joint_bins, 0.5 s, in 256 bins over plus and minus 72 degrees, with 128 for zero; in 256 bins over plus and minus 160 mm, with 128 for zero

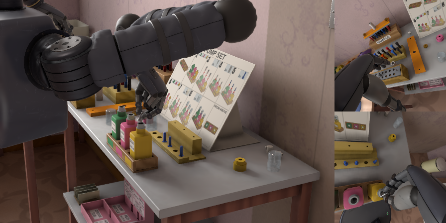R joints 108 32 -102 132 -86 92 -23, 355 -94 978, -19 31 -93, 48 -80 -36, 3, tips 15 37 124, 24 55 125, 7 55 126, -10 43 56, -22 42 51. L joints 0 73 35 130 78 -96 29, 397 395 1080, 0 0 -100, -100 0 0, 96, tips 15 12 123, 21 -106 124, 4 -106 125, -13 -107 122, -28 -104 102. Torso joints 670. Base. Camera -428 -1013 1413, 65 68 -34, 73 -68 1

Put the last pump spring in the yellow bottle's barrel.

130 116 124 128 124 136 139 0 128 128 128 128 128 128 128 128 128 128 128 128 128 128 128 128 128 128 128 128 128 127 255 128 128 128 128 128 128 128 128 128 128 128 128 128 128 128 128 128 128 128
